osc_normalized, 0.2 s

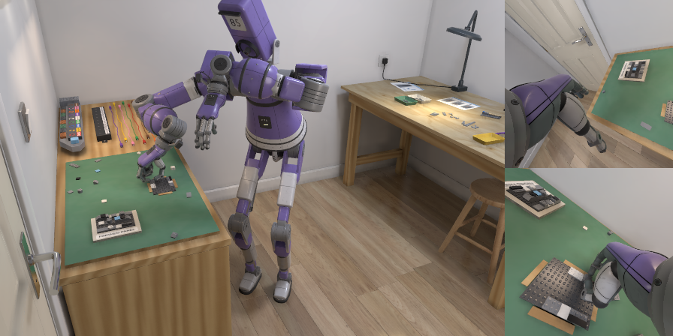R 481 -295 20, 0 2 -100, 63 -78 -1, 4, tips 18 33 106, 19 59 108, 6 45 62, -10 43 55. L 532 -39 250, 0 0 -100, -100 0 0, 96, tips 15 12 123, 21 -106 124, 4 -106 125, -13 -107 122. Base. Camera 1640 487 766, -84 -29 -46, -32 95 0

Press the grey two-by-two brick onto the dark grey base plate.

[0.005, 0.003, -0.008, 0.000, 0.000, 0.000, 1.00, 0.000, 0.000, 0.000, 0.000, 0.000, 0.000, 0.000, 0.000, 0.000, 0.000, 0.000, 0.000, 0.000, 0.000, 0.000, 0.000, 0.000, 0.000, -1.00, 0.000, 0.000, 0.000, 0.000, 0.000, 0.000, 0.000, 0.000, 0.000, 0.000, 0.000, 0.000, 0.000, 0.000, 0.000]
